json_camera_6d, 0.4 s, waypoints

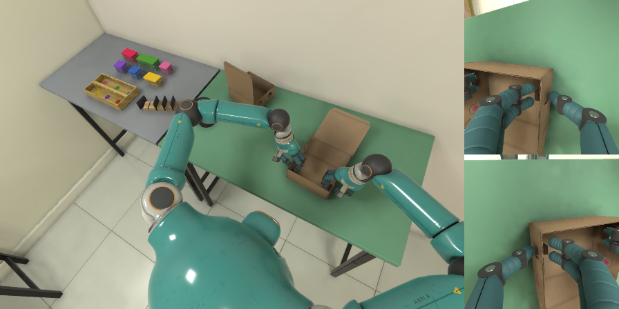R 358 114 895, -14 34 93, -78 -62 11, 20, tips 0 -19 146, 12 18 147, -12 18 147. L 233 40 960, 36 65 67, -71 -28 65, 20, tips 0 19 145, 12 -18 146, -12 -19 146. Base. Camera 1811, -13 -52 -84
{"right": {"position": [0.358, 0.114, 0.895], "rotation": [-0.610, 0.710, -0.353, -0.781, -0.615, 0.111], "gripper": 0.020, "thumb": [0.000, -0.019, 0.146], "index": [0.012, 0.018, 0.147], "middle": [-0.012, 0.018, 0.147]}, "left": {"position": [0.233, 0.040, 0.960], "rotation": [-0.605, 0.711, -0.359, -0.711, -0.280, 0.645], "gripper": 0.020, "thumb": [0.000, 0.019, 0.145], "index": [0.012, -0.018, 0.146], "middle": [-0.012, -0.019, 0.146]}, "base": [0.000, 0.000, 0.000]}

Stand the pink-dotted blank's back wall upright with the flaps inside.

{"right": {"position": [0.392, 0.064, 0.882], "rotation": [-0.644, 0.689, -0.332, -0.706, -0.703, -0.089], "gripper": 0.024, "thumb": [0.000, -0.021, 0.146], "index": [0.012, 0.019, 0.147], "middle": [-0.012, 0.019, 0.147]}, "left": {"position": [0.255, 0.017, 0.984], "rotation": [-0.608, 0.716, -0.343, -0.765, -0.411, 0.496], "gripper": 0.024, "thumb": [0.000, 0.021, 0.146], "index": [0.012, -0.019, 0.146], "middle": [-0.012, -0.020, 0.146]}, "base": [0.000, 0.000, 0.000]}
